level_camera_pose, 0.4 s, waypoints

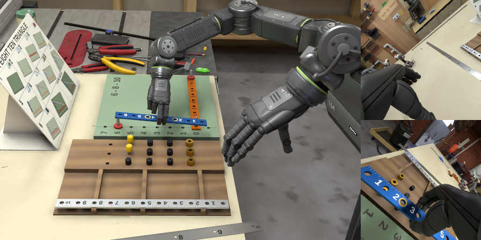R -31 733 1144, -8 100 -3, 3 -3 -100, 23, tips 13 21 105, 20 56 105, 5 57 105, -8 34 48, -18 34 44. L 137 436 593, 0 100 0, 98 0 17, 81, tips 13 10 103, 18 -89 104, 3 -90 105, -11 -90 102, -24 -88 86. Base. Camera 829, 2 54 84, 100 -3 0
R492683536492600497503497400023t500500500i500500500m500500500r500500500l500500500 L534609398500600500598500517081t500500500i500500500m500500500r500500500l500500500 B500500500

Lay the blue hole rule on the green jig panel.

R489683551491600497503497400008t502519494i499490497m500493498 L534609398500600500598500518081
